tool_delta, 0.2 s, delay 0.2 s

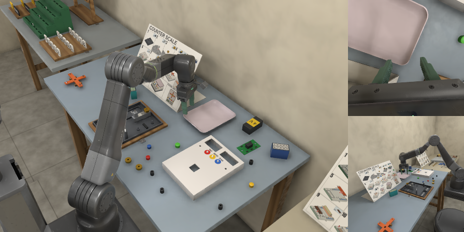R 54 963 1175, 8 100 -5, -46 -1 -89, 60. Base. Camera 1050, -1 65 76, 100 1 0

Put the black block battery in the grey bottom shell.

R616465510508507437500 B500500500
